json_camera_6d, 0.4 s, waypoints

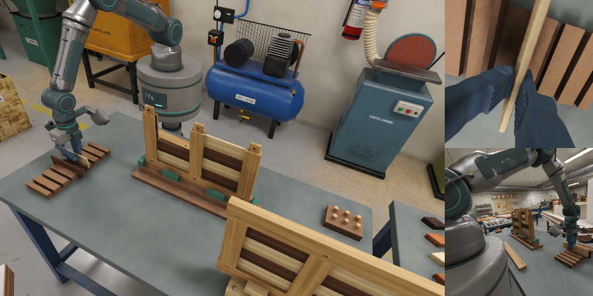R -569 34 1005, -10 78 62, 42 -53 73, 7. Base. Camera 1535, 10 -77 -63
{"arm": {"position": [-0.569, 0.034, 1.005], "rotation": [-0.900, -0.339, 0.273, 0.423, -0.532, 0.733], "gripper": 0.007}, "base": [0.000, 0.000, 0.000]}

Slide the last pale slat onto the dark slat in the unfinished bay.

{"arm": {"position": [-0.472, -0.035, 0.921], "rotation": [-0.903, -0.340, 0.262, 0.417, -0.547, 0.726], "gripper": 0.000}, "base": [0.000, 0.000, 0.000]}
